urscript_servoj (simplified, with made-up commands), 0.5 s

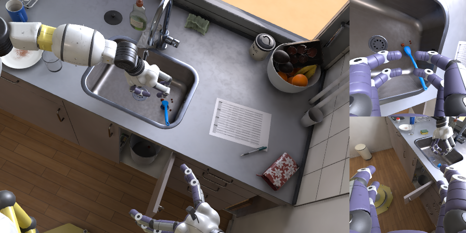R joints 66 23 -42 106 -76 82 -120, 573 61 1035, -20 80 -56, 96 27 4, 202, tips 29 -117 235, 29 116 235, -29 116 235, -29 -116 235. L joints 106 67 -111 100 -91 57 -5, 806 554 800, 42 -14 -89, 69 -59 42, 34, tips 29 30 211, 29 -30 211, -29 -30 211, -29 30 211. Torso joints 600. Camera 370 -34 2117, 31 29 -90, 88 -45 16
right: servoj([1.1444, 0.4027, -0.7399, 1.8492, -1.3260, 1.4303, -2.1021])
right: rq_move(0)
right: set_thumb([0.029, -0.117, 0.235])
right: set_index([0.029, 0.116, 0.235])
right: set_middle([-0.029, 0.116, 0.235])
right: set_ring([-0.029, -0.116, 0.235])
left: servoj([1.8532, 1.1752, -1.9322, 1.7408, -1.5935, 1.0014, -0.0912])
left: rq_move(212)
left: set_thumb([0.029, 0.030, 0.211])
left: set_index([0.029, -0.030, 0.211])
left: set_middle([-0.029, -0.030, 0.211])
left: set_ring([-0.029, 0.030, 0.211])
set_torso([0.600])

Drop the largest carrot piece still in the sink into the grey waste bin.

right: servoj([1.1436, 0.4036, -0.7383, 1.8501, -1.3261, 1.4285, -2.1018])
left: servoj([1.8132, 0.8992, -2.0356, 1.5175, -1.7264, 1.1818, 0.2373])
left: set_thumb([0.029, 0.029, 0.211])
left: set_middle([-0.029, -0.029, 0.211])
set_torso([0.599])
